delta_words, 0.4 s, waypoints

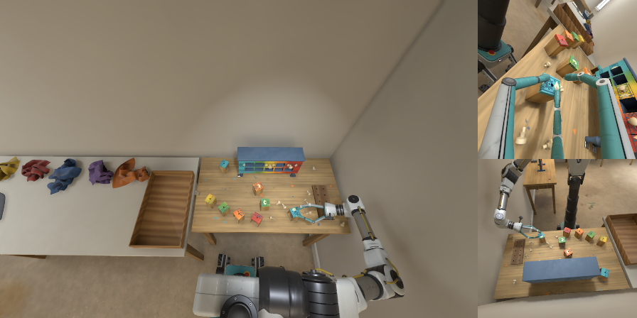R 353 1122 357, -88 46 12, -2 -29 96, 36, tips 0 -24 200, 21 12 200, -21 12 200. Base. Camera 2041, -1 84 55, 100 1 0

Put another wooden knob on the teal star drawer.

R left 5 up 14 away 3 tipnear 31 cw 3 tipright 19 close 1t500500500i499500500m501500500 B500500500
